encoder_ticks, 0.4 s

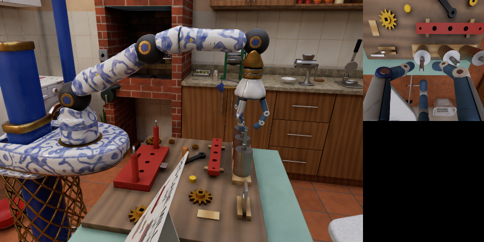R joints -4 54 -15 38 12 89 -67, 676 -14 217, 0 0 -100, 48 88 0, 44, tips 0 -30 147, 25 15 147, -26 15 146. Torso joints 525. Base. Camera 614 -768 496, -18 92 -35, 98 20 1
2004,2657,1873,2481,2186,3064,1290,44,0,-30,147,25,15,147,-26,15,146,525,0,0,2048

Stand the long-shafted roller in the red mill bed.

2004,2659,1874,2496,2186,3048,1287,35,0,-25,147,21,13,147,-22,13,146,525,0,0,2048
